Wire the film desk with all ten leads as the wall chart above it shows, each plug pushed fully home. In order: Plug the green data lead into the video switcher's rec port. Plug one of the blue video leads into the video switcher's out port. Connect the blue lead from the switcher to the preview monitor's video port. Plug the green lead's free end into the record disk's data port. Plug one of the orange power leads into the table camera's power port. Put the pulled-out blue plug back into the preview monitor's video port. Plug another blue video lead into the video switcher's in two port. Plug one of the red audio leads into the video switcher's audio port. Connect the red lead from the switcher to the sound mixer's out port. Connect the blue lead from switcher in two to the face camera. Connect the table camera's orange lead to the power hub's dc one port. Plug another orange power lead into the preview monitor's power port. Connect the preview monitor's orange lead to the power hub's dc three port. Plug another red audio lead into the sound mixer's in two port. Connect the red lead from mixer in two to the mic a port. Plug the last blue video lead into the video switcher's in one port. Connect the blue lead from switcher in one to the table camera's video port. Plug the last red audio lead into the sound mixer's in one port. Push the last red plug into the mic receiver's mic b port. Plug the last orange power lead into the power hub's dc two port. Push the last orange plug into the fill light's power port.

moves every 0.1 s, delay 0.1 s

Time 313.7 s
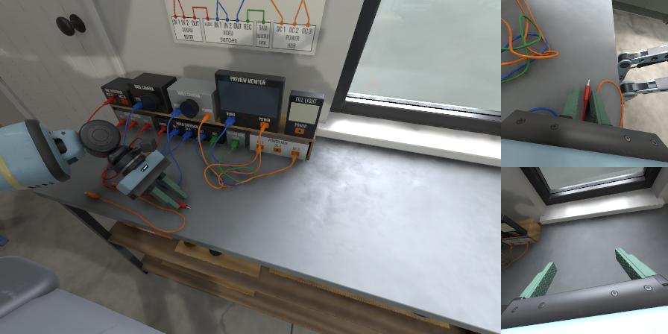C546 R610541289510571570599500485110e640535192 L459604322566571475464500407010e370552281 E517546

hold
L500499500
L498489501
L496476502
L491465506500497501500
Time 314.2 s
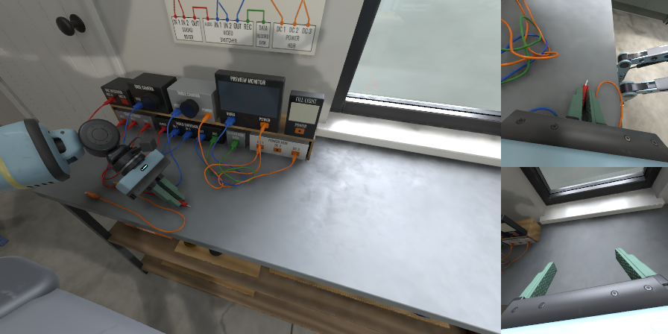C546 R610541289510571570599500485110e640535191 L458601322566571475464500407009e369551281 E517546

L486459510500494501500
L479462518500488500500
L472470527500481499500
L469481532500477499500
L469491533500476500500
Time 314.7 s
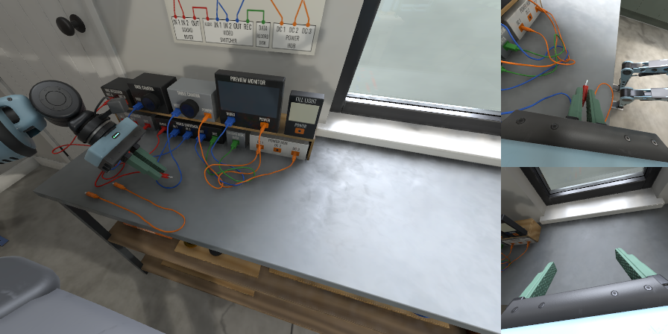C546 R610541289510571570599500485110e640535192 L447582332570571490486500401009e364544274 E517546

L468496534500475500500
L467497534500474500500
L466497534500474500500
L466496533500474500500
L466496533500474501500
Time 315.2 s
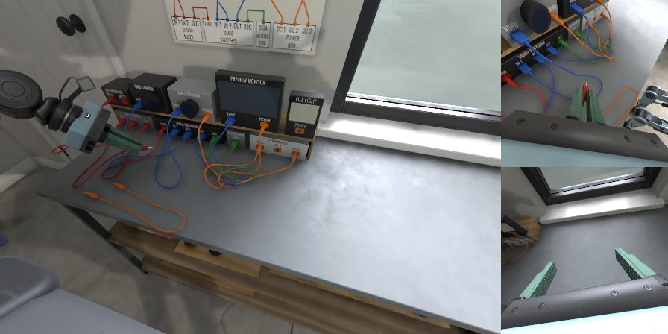C546 R610541289510571570599500485110e640535192 L429580350567571523533500406009e361541267 E517546

L465496534500474501500
L465497533500475500500
L465496532501475500500
L465496533501474500500
L465496532500474500500
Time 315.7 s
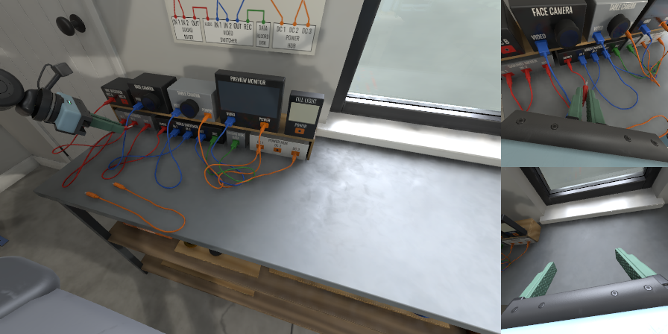C546 R610541289510571570599500485110e640535191 L410578368548571551573500431009e360541267 E517546

L465498534500475501500
L467499537500476501500e508504518
L478502538500480500500
L488504537501486500500
L498507529500493501500
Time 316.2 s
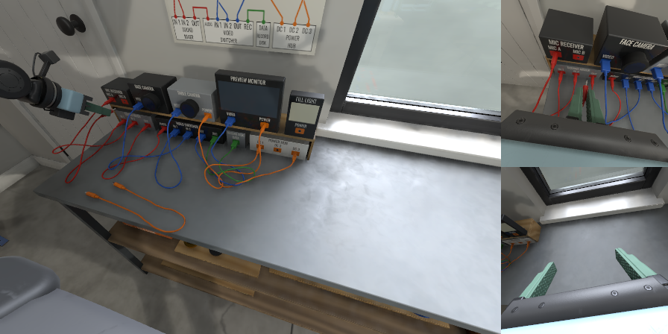C546 R610541289510571570599500485110e640535192 L395577387524571566594500467009e366544277 E517546

L503506521
L503504511
hold
hold
hold
